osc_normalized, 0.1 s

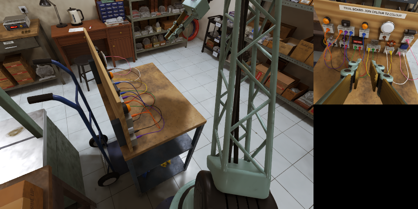R 787 -293 1240, -1 75 -66, 100 0 -1, 24. Camera 51 174 1585, 61 -31 -72, -46 -89 0

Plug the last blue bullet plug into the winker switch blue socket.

[0.004, -0.010, 0.003, 0.000, 0.000, 0.000, 0.73]
